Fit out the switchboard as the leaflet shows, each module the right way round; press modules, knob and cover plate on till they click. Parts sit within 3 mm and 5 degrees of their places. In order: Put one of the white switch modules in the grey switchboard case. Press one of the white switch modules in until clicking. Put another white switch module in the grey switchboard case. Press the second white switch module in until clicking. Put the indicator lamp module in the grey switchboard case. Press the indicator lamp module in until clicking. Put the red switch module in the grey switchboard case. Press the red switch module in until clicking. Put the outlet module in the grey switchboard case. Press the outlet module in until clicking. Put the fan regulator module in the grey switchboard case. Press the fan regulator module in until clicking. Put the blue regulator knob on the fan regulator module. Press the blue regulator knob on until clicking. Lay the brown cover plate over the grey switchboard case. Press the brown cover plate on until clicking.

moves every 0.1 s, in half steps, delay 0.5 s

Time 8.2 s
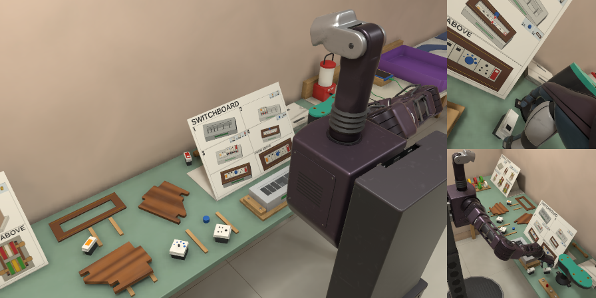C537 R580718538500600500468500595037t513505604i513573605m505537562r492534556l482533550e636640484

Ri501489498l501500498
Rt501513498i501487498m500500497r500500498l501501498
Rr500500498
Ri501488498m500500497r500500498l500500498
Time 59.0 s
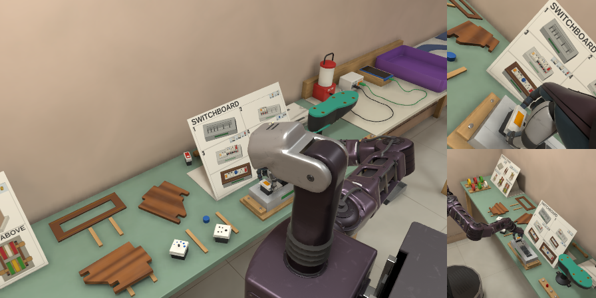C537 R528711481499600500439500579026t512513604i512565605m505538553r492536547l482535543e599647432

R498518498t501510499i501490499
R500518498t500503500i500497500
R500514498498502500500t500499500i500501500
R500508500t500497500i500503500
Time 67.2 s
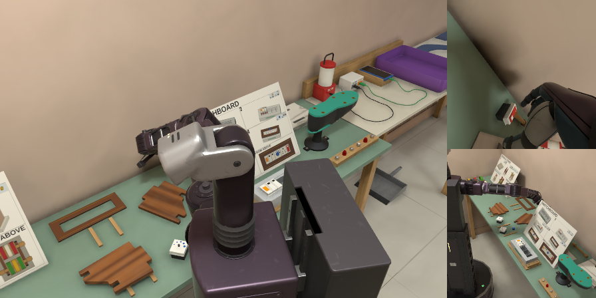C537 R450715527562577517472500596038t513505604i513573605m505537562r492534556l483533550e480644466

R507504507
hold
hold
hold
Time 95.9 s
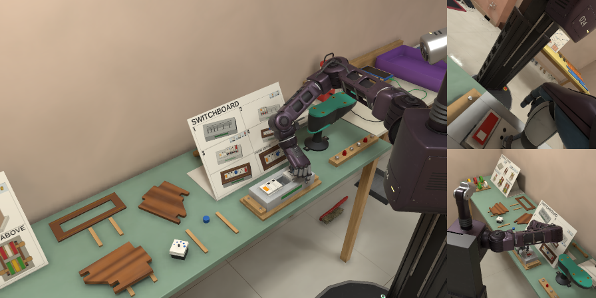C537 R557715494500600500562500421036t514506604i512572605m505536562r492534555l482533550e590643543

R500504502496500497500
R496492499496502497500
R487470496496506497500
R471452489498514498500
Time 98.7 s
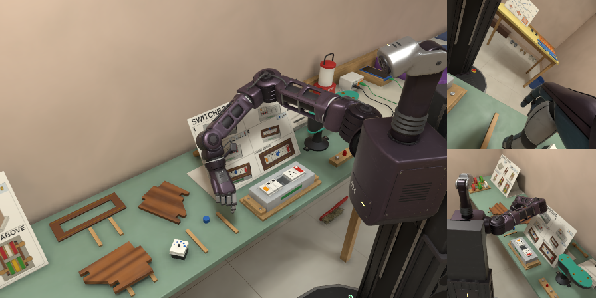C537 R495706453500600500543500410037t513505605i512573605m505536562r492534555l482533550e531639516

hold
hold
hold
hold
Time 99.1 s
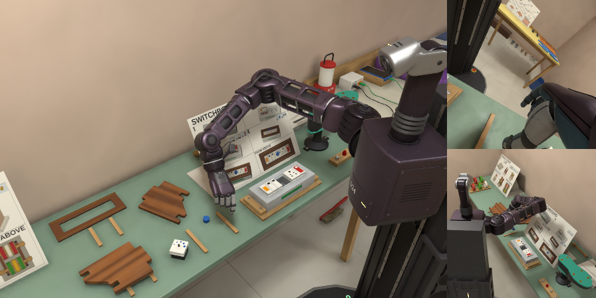C537 R495706453499600500544500410037t513505605i512573605m505536562r492534555l482533550e528639514

hold
R488502490500508500500
R473506481500516500500
R449510465500528500500
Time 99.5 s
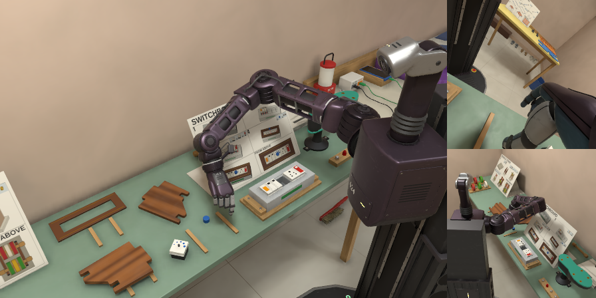C537 R494706453500600500544500410037t513505605i512573605m505536562r492534555l482533550e527639513

R429512453500538500500
R416512445500546500500e463502447
R412508444500550502500
R408510443502550502500
R412516444500550502500
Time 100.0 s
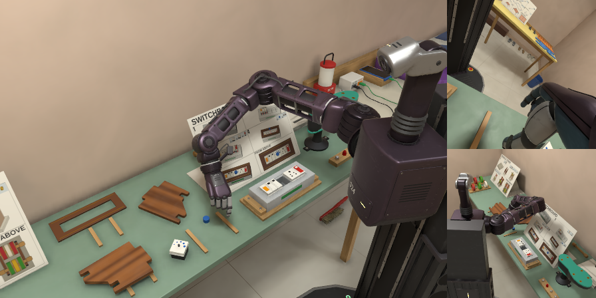C537 R492707451500600500539500408037t513505605i512573605m505536562r492534555l482533550e526640512

R425530450500542502500
R442538461500532502500
R467534478500520502500
R488524490
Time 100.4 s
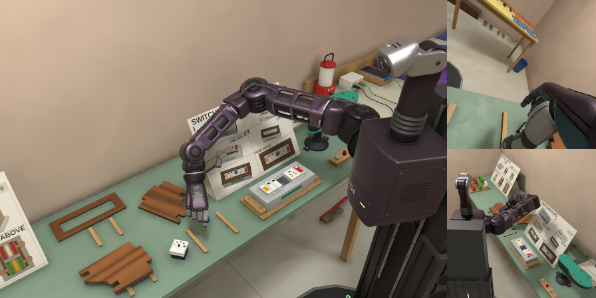C537 R475709441500600500509500400037t513505605i512573605m505536562r492534555l482533550e518641501

R498512498
Re499494496
hold
hold
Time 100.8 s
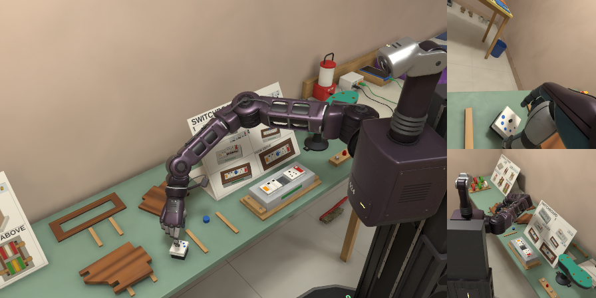C537 R459715431501600500480500402037t513505605i512573605m505536562r492533555l482533550e512646488

R502500498502500500500
hold
hold
R502522498500502500500
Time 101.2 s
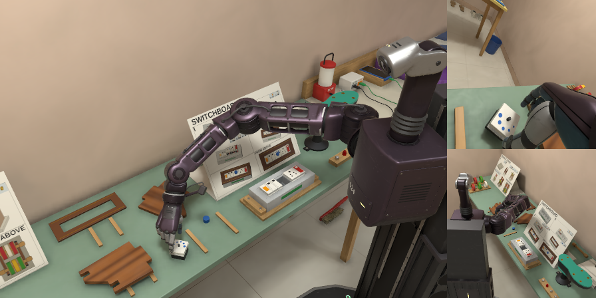C537 R457718430500600500476500403037t513505605i512573605m505536562r492533555l482533550e511648486

R502542498t500503500i500495500
R502536498t500509500i500489500
R500512498i500489500
Rt500509500i500495500
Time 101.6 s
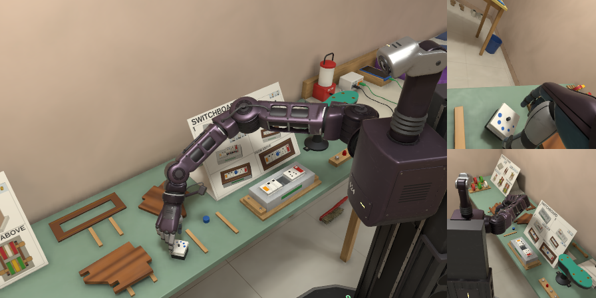C537 R457718430500600500476500403037t513505605i512573605m505536562r492533555l482533550e511647485

Rt500500499
Rt500504499i501493499m500500499r500500499l500500499
Rt501507499i502488498m500500497r500500497l500500498
Rt501510499
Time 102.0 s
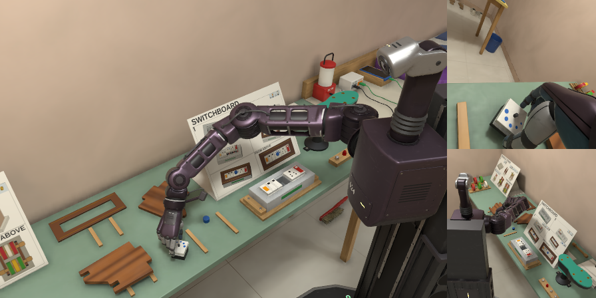C537 R457724430500600500475500403032t513508605i512568606m505536562r492533555l482533550e511652484

Rt501514499i501487498m500500497l501500498
Rm500500497r500500498l501501498
Rr500500498
Rm500500497r500500498l500500498
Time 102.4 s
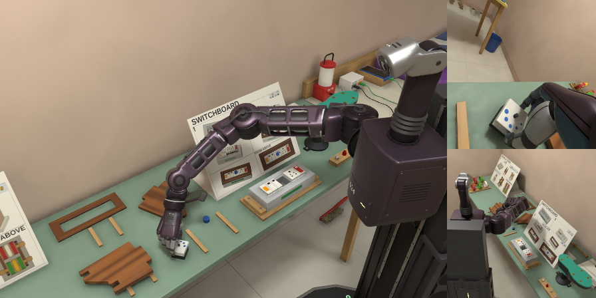C537 R457725430500600500475500403028t513510604i512564605m505536562r492533555l482533549e511652484

R502488498
R504474499m500500498r500500498l500500498
R512452502i502487497m500500498r500500498
R528432505
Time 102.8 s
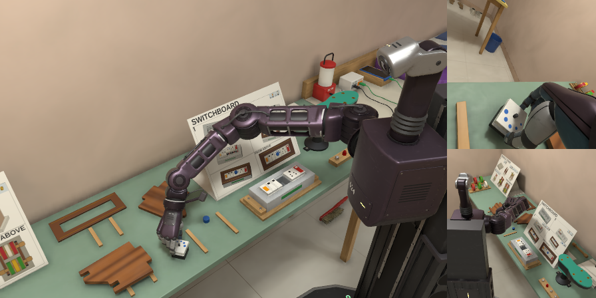C537 R457724430500600500475500403027t513511605i512563605m505537558r492533552l483533547e511652484

R559422512
R590422522t500512498i501487498m500501499r500501499l500501499
R612426532
R623436540e568458597
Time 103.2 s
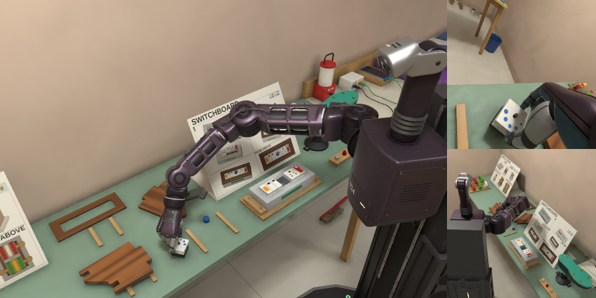C537 R458721430500600500475500403027t513511605i512564605m505537555r492533550l482534545e511650485

R624458546498498498500e578496601
R619478553500494498500t501513499r499501499e583518596
R612492558500484498500e581522579
R609496562500472498500
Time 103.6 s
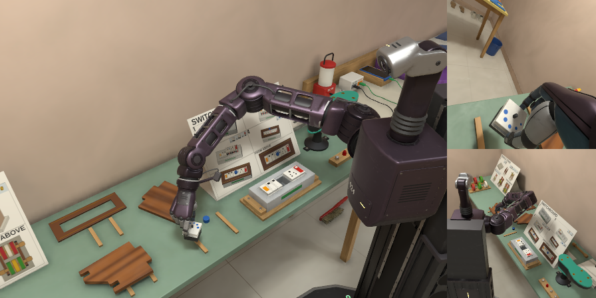C537 R471706434499600500475500403027t513510605i513563605m505537553r492534548l482534544e516636497

R604500567500460498500
R601500575502452498500
R597502584503448496500
R592502589501446496500
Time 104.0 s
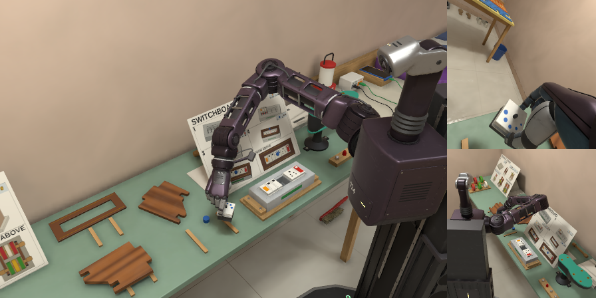C537 R495698444499600500478499403027t513510604i512563605m505538553r492535547l482535543e531632517

R587504593500446498500
R582508598500446498500
R574522598502450498500
R563536592502456498500
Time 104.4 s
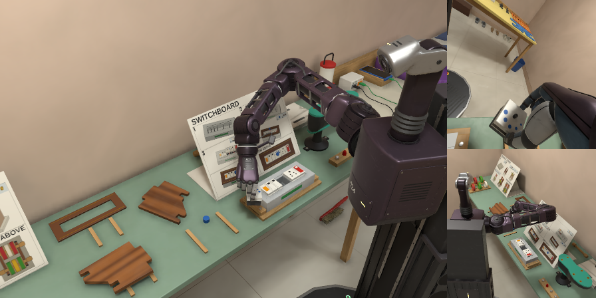C537 R514698457499600500501500400027t513510605i512563605m505538553r491535547l482535543e550638531

R546538571503466496500e542500505
R529530546503478496500e518490503
R513516521502488498500e504490501
hold
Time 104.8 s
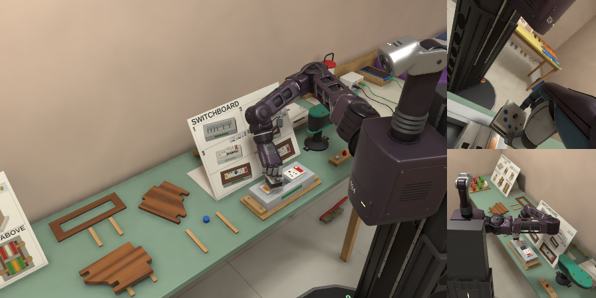C537 R534699479499600499542499409027t513510605i512563605m505538553r491535547l482535543e571644538

hold
hold
hold
hold
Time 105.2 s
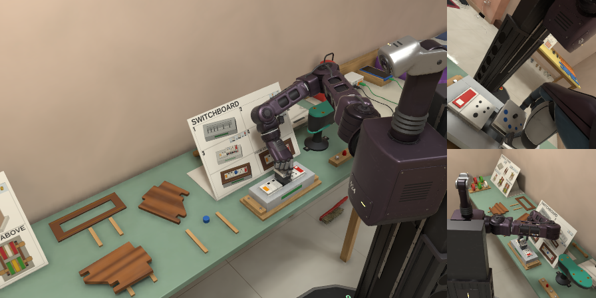C537 R542706492500600500560500420027t513510605i512563605m505538553r491535547l482535543e581645539

R498500500
hold
R498500498
hold
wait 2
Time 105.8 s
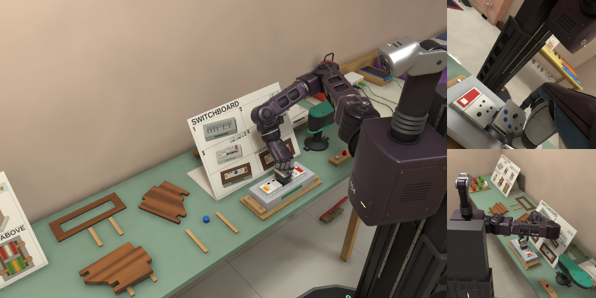C537 R543706492500600500561500420027t513510605i512563605m505538553r491535547l482535543e581645539

R498502498501498496500
R499508496503498492500
R499516496503498494500
R501522496
R500524498
R500520498
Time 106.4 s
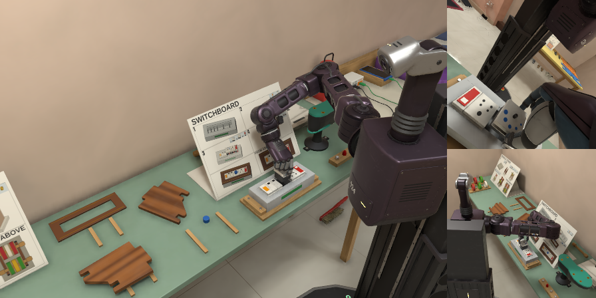C537 R542706492500600500561500421027t513510605i512563605m505538553r491535547l482535543e581645539

R500512498
hold
hold
hold
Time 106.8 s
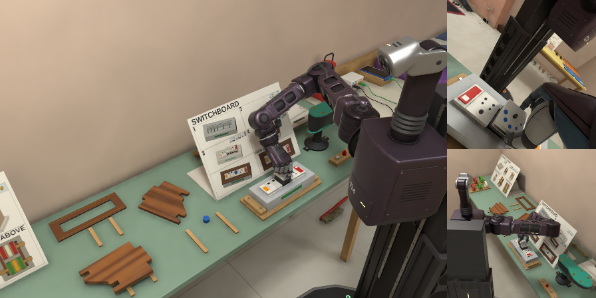C537 R542710492503600501562499421027t513510605i512563605m505538553r491535547l482535543e577645539

R500508498
R500518498t500510499i501490498r500501500
R500518498t500503500i500497500
R500510500t500499500i500501500r500499500
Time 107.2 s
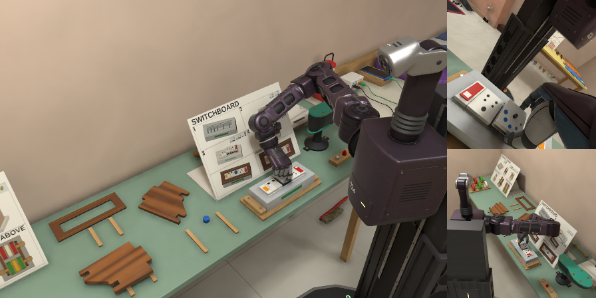C537 R542713492503600501562499421027t513510605i512563605m505538553r491535547l482535543e576645538

R500504500t500497500i500503500r500499500
R500498498t500495500i500505500
R500484498500500502500t500494500i500509500m500499504r500500503l500500501
R503472496t500498500i501506500m500499506r500499503l500498505
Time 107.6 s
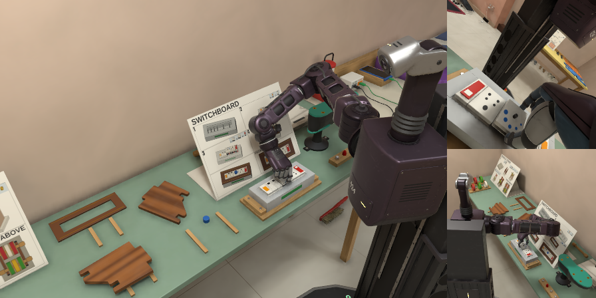C537 R542715492503600501562499421027t513510605i512563605m505538553r491535547l482535543e576645538

R514476490499500504500t500501500m500499506r500499506
R525492482497500504500m500500505l500499502
R521510485497500504500l501500501
R512524492m500500502r500500502l501500501
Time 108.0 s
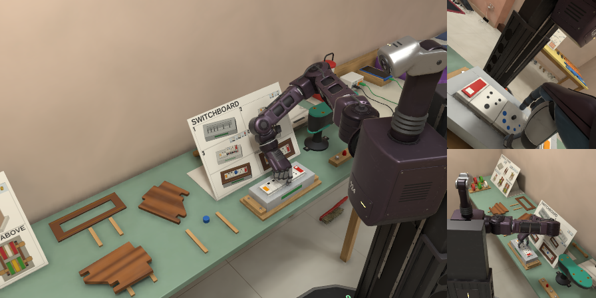C537 R542715492503600501562499421034t513506605i512567606m505538553r491535547l482535543e575645538

R503528496
R500524498m500500501l500500501
R500522500r500500501l500500501
Rt499503500l500500501
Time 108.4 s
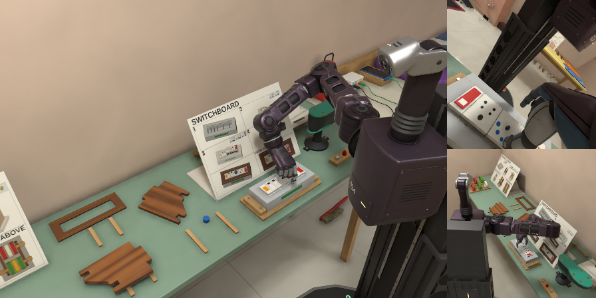C537 R545712491501600500562500421036t513506605i513572606m505536560r491533553l482533548e580645539

Rl500500501
Rt500504501
R498516502t500508501i500496500
R498508502t500507501
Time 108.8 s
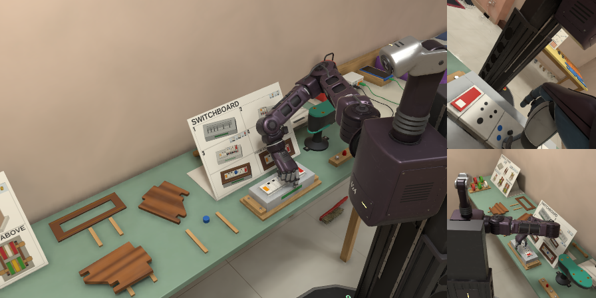C537 R547715489499600501562502421038t513504604i513572606m505536562r492533555l482533549e580644539

R496498499t500506501i500496500
R492480499495504495500t500505500i499496500
R484460497496508497500i500495500
R466454498498518498500t500503500
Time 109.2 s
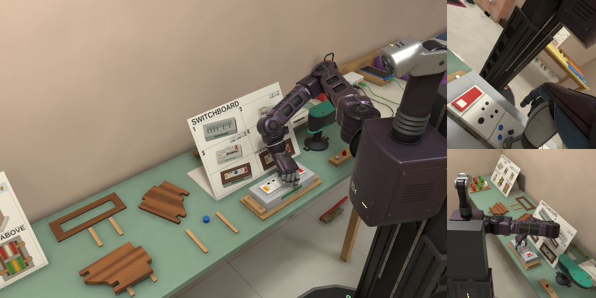C537 R547715490498600502562503421037t513505604i513572606m505536562r492533555l482533550e580645539

R450462497498526500500t500504500
R449480499498526500500t500501500i500498500
R462492499500520500500t500506499i500493499m500500499r500501499l501500499
R478498500500512500500t500502500i500497500m500501500r500501500l501500500
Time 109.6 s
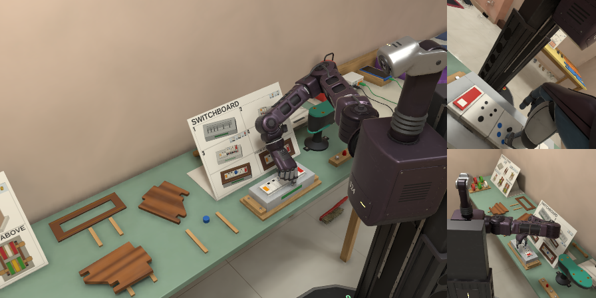C537 R545713490500600500560501420028t512511605i512567606m505536562r492533555l482533550e580645539

Ri500501500m500500501
Rm500500501l500500501
hold
hold
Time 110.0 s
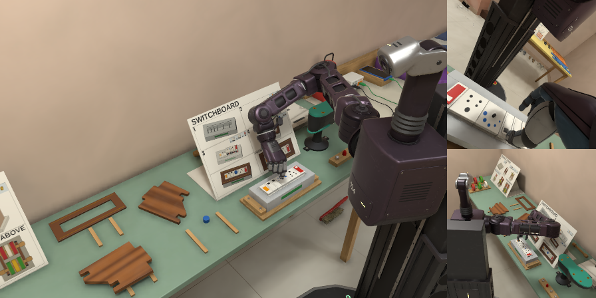C537 R537706490500600500548500412024t513514605i513564606m505536562r492533555l482533550e579644539

hold
B501501499
B503505495
B507511489
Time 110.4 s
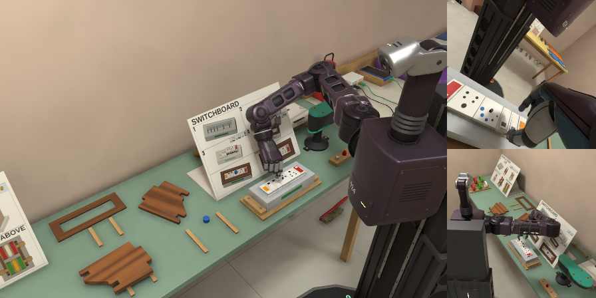C537 R534706490500600499543500410021t513515605i513563605m505537563r492534555l482533550e578644539

B511517483
B515523476
B518528471
B521533466
B525538461
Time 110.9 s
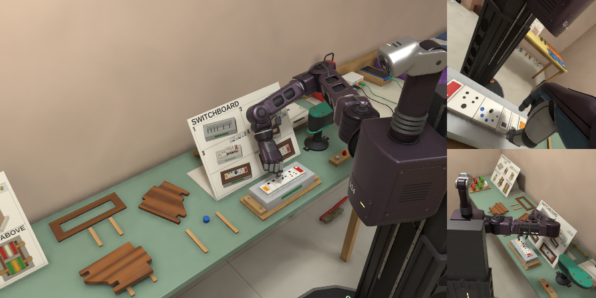C537 R535706490500600499542499409022t513515605i513563605m505537563r492534555l482533550e578644538

B528543456
B531546452
B534550447
B536552445
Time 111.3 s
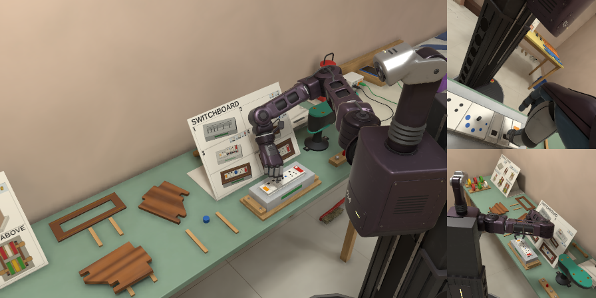C537 R534706484500600499536500407022t513515605i513563605m505537563r492534555l482533550e581644530

B538556441
B539557440
B541559437
B543561436
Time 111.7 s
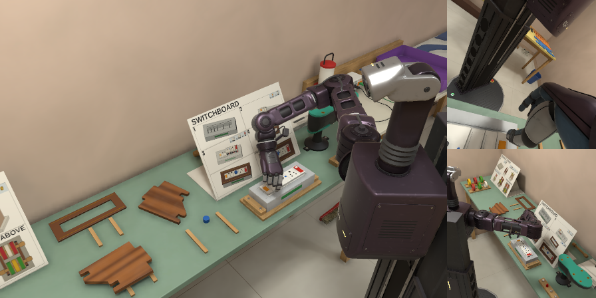C537 R533706475500600499525500403022t513515605i513563605m505537563r492534555l482533550e585644514

B543562435
B542561436
B543562434
B541560437
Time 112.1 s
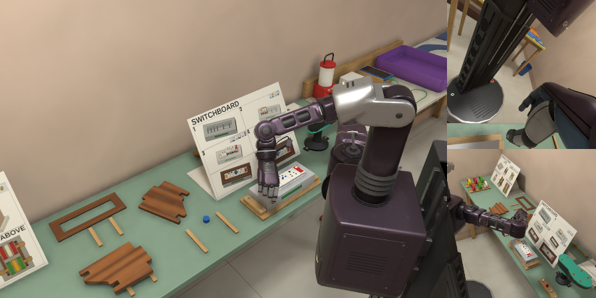C537 R529706460499600500506500400022t513515605i513563605m505537563r492534555l482533550e587644492

B541560437
B539557440
B538554443
B535551447
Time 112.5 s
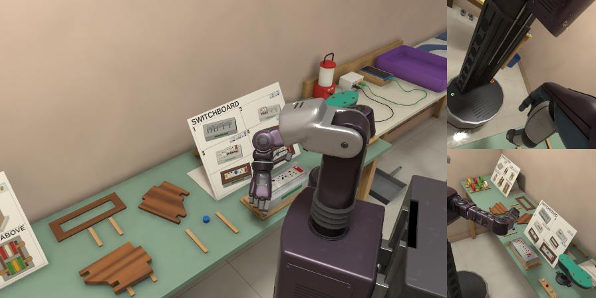C537 R522706447499600500486500401022t513515605i513563605m505537563r492534555l482533550e585644467

B533548449
B530545453
B527540458
B524536463
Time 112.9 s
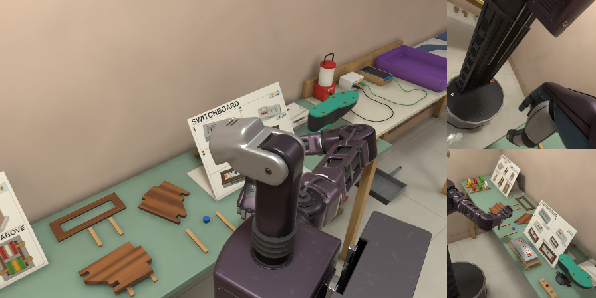C537 R513706435499600500469500405022t513515605i513563605m505537563r492534555l482533550e579644443

B520531468
B516525473
B513520479
B509515485
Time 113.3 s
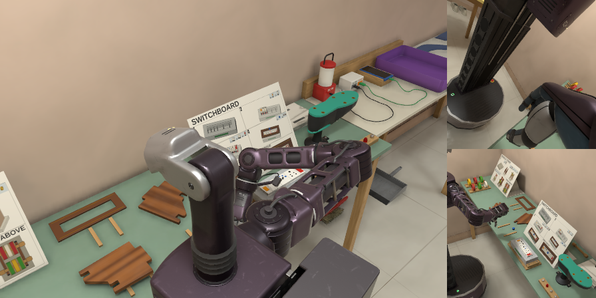C537 R505706428499600500455500411022t513515605i513563605m505537563r492534555l482533550e571644425

B505509492
hold
hold
R494504513500508500500
